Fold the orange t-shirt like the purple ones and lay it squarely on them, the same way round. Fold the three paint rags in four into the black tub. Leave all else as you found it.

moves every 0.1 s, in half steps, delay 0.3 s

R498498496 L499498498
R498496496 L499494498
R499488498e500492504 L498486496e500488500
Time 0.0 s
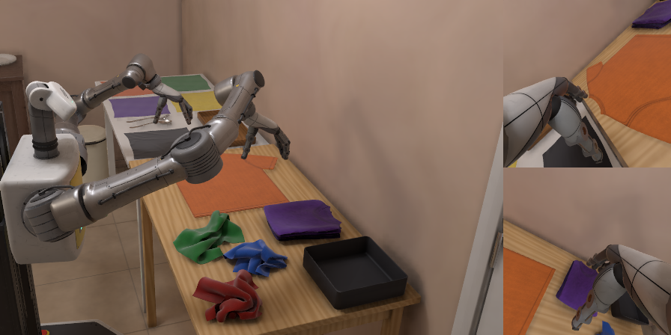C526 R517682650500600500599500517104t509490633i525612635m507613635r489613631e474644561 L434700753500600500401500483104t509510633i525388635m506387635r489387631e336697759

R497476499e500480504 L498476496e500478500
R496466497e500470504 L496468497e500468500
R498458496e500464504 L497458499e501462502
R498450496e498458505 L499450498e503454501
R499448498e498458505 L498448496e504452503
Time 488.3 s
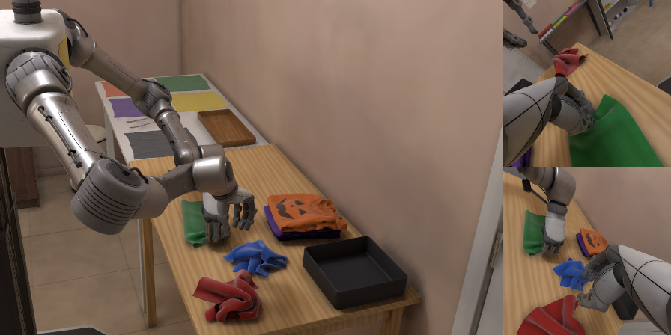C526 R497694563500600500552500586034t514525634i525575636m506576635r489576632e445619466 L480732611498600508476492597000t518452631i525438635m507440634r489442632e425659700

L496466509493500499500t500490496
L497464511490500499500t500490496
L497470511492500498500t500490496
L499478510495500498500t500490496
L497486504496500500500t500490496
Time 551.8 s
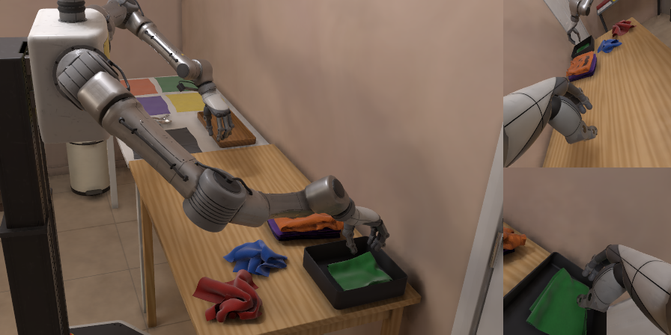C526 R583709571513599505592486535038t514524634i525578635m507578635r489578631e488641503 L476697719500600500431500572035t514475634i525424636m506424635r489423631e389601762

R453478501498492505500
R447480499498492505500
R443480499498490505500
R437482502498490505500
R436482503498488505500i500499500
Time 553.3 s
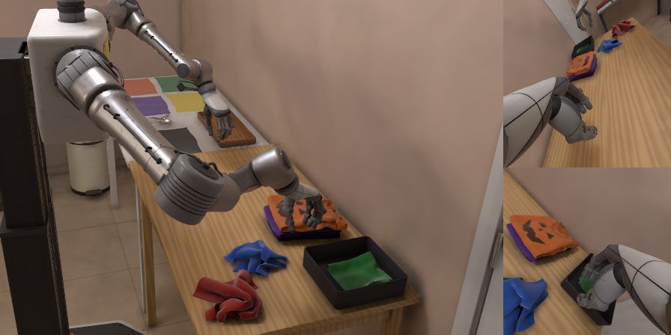C526 R539696573502600501581498558035t514525634i525576635m507577635r489577631e478624482 L476697719500600500431500572035t514475634i525424636m506424635r489423631e389601762

R473496501499496503500
hold
R495498498
hold
hold
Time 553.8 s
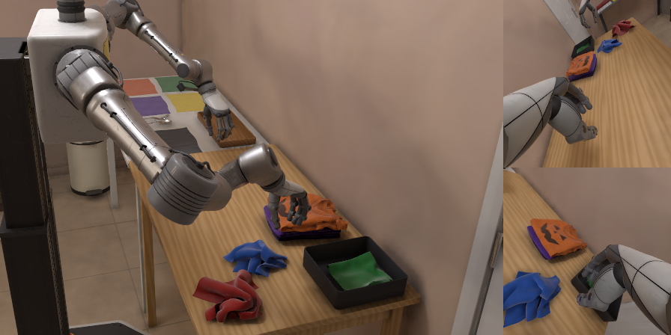C526 R530694574500600500578500563035t514525634i525576635m507577635r489577631e475622479 L476697719500600500431500572035t514475634i525424636m506424635r489423631e389601762

B496499500
B484496500
B469493500
B460491500
B461492500
B472494500
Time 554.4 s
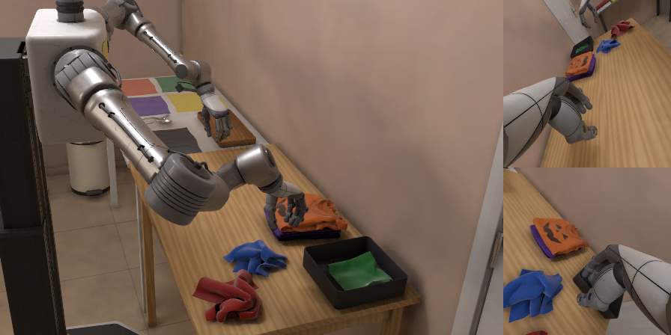C526 R527695572499600499578501563035t514525634i525576635m507577635r489577631e473622477 L474698717500600499431500572035t514475634i525424636m506424635r489423631e387601761

B487497500
hold
hold
hold
hold
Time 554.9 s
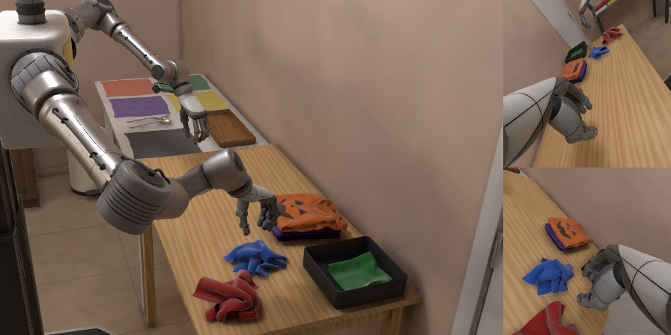C526 R512694564500600500578500563035t514525634i525576635m507577635r489577631e458622470 L458696709501600500431500572035t514475634i525424636m506424635r489423631e372601754

hold
hold
hold
hold
hold
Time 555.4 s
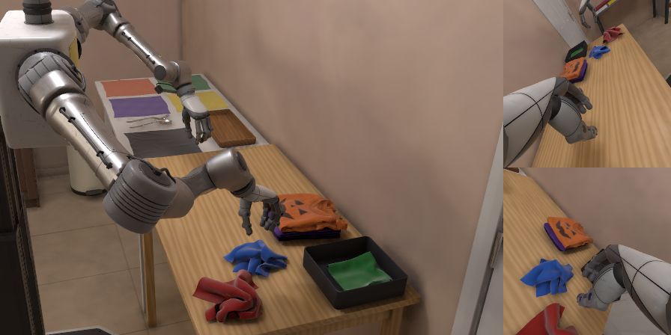C526 R512694565500600500578500563035t514525634i525576635m507577635r489577631e458622470 L459697710501600500431500572035t514475634i525424636m506424635r489423631e372601754

R496496493500498500500 L503496485500498500500
R497496486 L509494470500494500500
R499498482500496500500 L516494459500492500500
R500498479500494500500 L522496452500492500500m500501500r500501500
R503496476500492500500 L527496444502490499500
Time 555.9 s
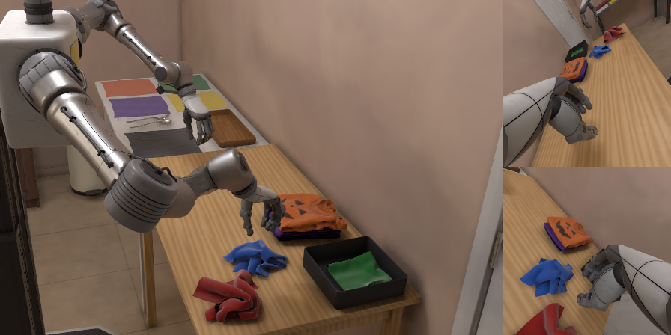C526 R513694564500600500577500563035t514525634i525576635m507577635r489577631e458621470 L460697708500600500430500571035t514475634i525424636m506424635r489423631e373602754

R502496474502492499500 L528496439501488497500t500499500i500501500
R501496472502492499500 L532494433499488498500
R501496468500492500500 L534494429500486500500
R502494467500492500500 L537496425500486500500
R502494467500490500500 L539496422501486497500t500499500r500501500
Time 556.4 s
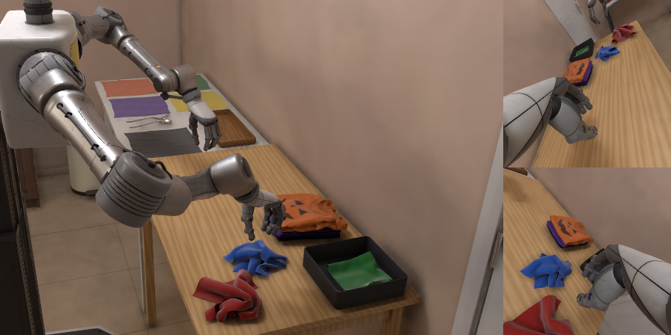C526 R514694558500600500573500568035t514525634i525576635m507577635r489577631e456616467 L467696694500600500423500564034t514475634i525424636m506424635r489424631e377613752

R502496467500490500500 L540496419501484497500m500501500
R501496468500490500500 L541494416499484498500i500501500
R501496468500492500500 L542494418500486500500
R499496469500492500500 L540496419502486499500t500499500
R501496472500492500500 L541498421501484497500
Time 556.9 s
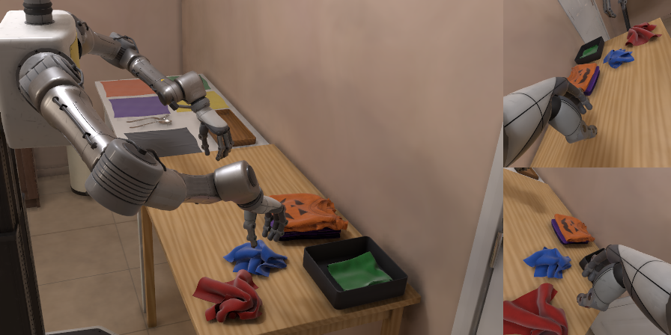C526 R515693550500600500567500574035t514525634i525576635m507577635r489577631e453609463 L479695673500600500415500553032t515474634i525425636m506425635r489425631e389632745

R500496475500492500500 L540496423499484498500i500501500m500501500r500501500
R500494479500494500500 L539498426500486500500
R499496482498496501500 L539498429502488499500t500499500r500501500e564530438
R500496487500496500500 L537500434501488497500e560524438
R498498492500496500500 L540500435499488498500t500498500i500501500m500501500r500501500
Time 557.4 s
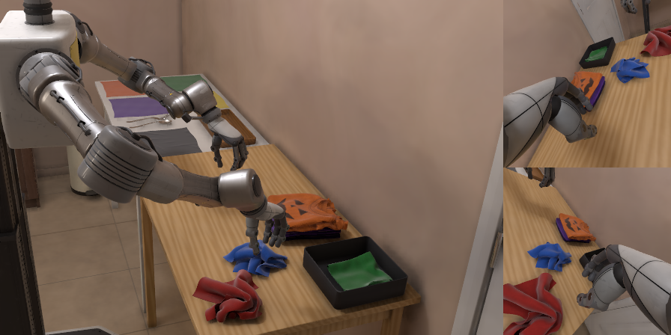C526 R516692542501600500561499579035t514525634i525576635m507577635r489577631e451601461 L491695651499600500408500540030t515473634i525426636m506426635r489425631e407649730

R496498497 L541502432500486500500t500496499i500503499
L542504431500486500500t500499500i500502500r500501500
L544508430501486497500t500497499i500501500r500501500
L544510430501486497500t500493499i500503500m500501500r500502500
L545510432499486498500t500499500i500501500m500502500
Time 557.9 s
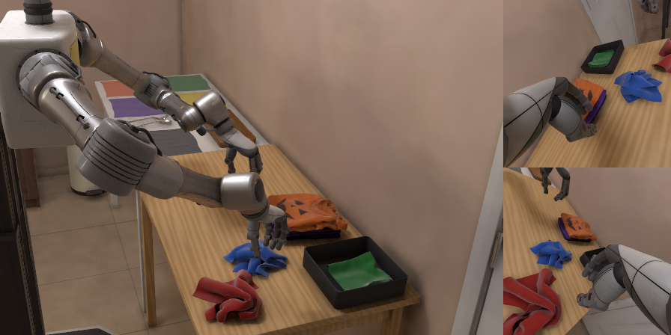C526 R516692539500600500559500581035t514525634i525576635m507577635r489577631e451598461 L502695632499600500404499528026t515470634i525428635m506427635r489427631e423656712

L543512433499486498500t500497500i500502500m500501500r500502500e543504420
L542514436501486497500t499503501i501500500r500501500e539498422
L541514441501488497500t499500500i500501500r500501500
L539514447499490498500t500502500m500502500
L535516451499490498500t500501500
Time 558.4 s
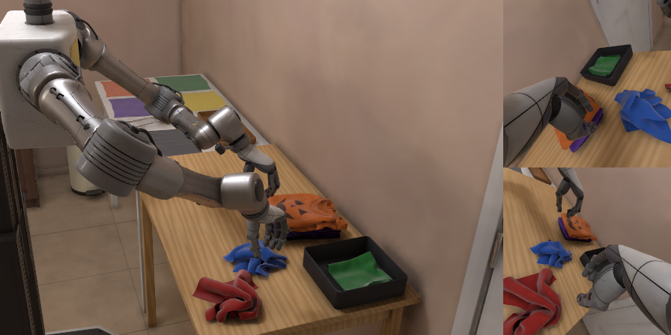C526 R516692539500600500559500581035t514525634i525576635m507577635r489577631e451598461 L515699613499600500401499515020t516466634i525431635m506429635r489429631e436660690

L531518460499490498500
L526520468499490498500i500499500
L522522474501492497500
L518528479500494496500
L516536480498494496500
